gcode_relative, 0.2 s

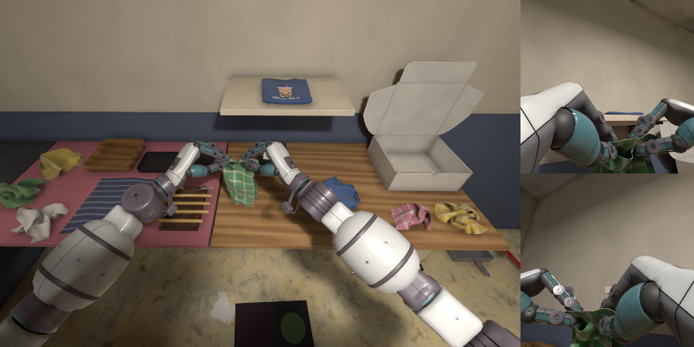R 727 37 1043, 48 79 -39, 59 4 80, 0, tips 21 46 154, 31 63 155, 6 60 154. L 720 113 1046, 49 -77 -40, -59 5 -81, 0, tips 21 -46 154, 30 -62 155, 6 -59 154. Base. Head 0 43. Camera 165 0 1504, 73 0 -68, 0 -100 0

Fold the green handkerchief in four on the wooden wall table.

T1 G91 G1 X-13.6 Y-0.8 Z-16.1
T2 G91 G1 X-13.0 Y0.2 Z-16.4
